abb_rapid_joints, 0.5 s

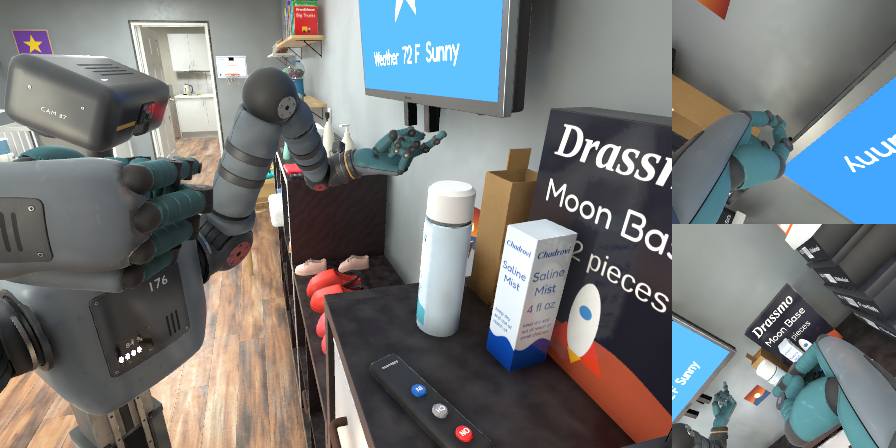R joints 83 46 -17 114 -74 69 -80, 329 -47 320, -25 96 -10, 97 25 -5, 0, tips 21 44 80, 17 47 124, 6 44 74, -10 40 66, -22 39 59. L joints 157 4 97 134 139 104 -152, 302 475 290, 57 1 82, -71 -50 50, 0, tips 33 -78 94, 29 -109 122, 5 -41 64, -10 -37 58, -22 -37 54. Torso joints 779. Camera 576 -220 392, -51 77 -39, 84 54 -1
T_ROB_R: MoveAbsJ [83.1,45.6,-17.4,114.1,-73.9,69.1,-80.5], vmax, fine, tool0;
T_ROB_R: g_MoveTo 0.0;
T_ROB_R: Set_thumb [21.3,44.3,80.3];
T_ROB_R: Set_index [17.4,46.7,124.2];
T_ROB_R: Set_middle [5.7,43.6,74.3];
T_ROB_R: Set_ring [-10.1,40.1,65.9];
T_ROB_R: Set_little [-22.3,39.0,59.5];
T_ROB_L: MoveAbsJ [157.1,4.3,97.0,134.0,139.0,104.1,-151.6], vmax, fine, tool0;
T_ROB_L: g_MoveTo 0.0;
T_ROB_L: Set_thumb [32.9,-78.0,94.4];
T_ROB_L: Set_index [28.6,-109.4,121.8];
T_ROB_L: Set_middle [5.3,-40.5,63.7];
T_ROB_L: Set_ring [-10.1,-37.5,58.4];
T_ROB_L: Set_little [-22.0,-37.3,54.2];
Set_torso [779.2];

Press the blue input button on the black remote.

T_ROB_R: MoveAbsJ [84.4,41.0,-31.2,119.0,-91.6,69.9,-87.2], vmax, fine, tool0;
T_ROB_R: Set_thumb [21.0,44.5,80.1];
T_ROB_R: Set_index [17.2,47.1,124.5];
T_ROB_R: Set_middle [5.7,43.6,74.2];
T_ROB_R: Set_ring [-9.9,40.1,66.7];
T_ROB_R: Set_little [-22.3,39.0,59.4];
T_ROB_L: MoveAbsJ [161.6,4.8,78.1,133.6,121.5,105.3,-144.3], vmax, fine, tool0;
T_ROB_L: Set_thumb [32.9,-77.8,95.0];
T_ROB_L: Set_index [28.7,-109.6,121.5];
T_ROB_L: Set_middle [5.3,-40.7,64.3];
T_ROB_L: Set_ring [-10.1,-37.5,58.3];
T_ROB_L: Set_little [-21.7,-37.4,54.1];
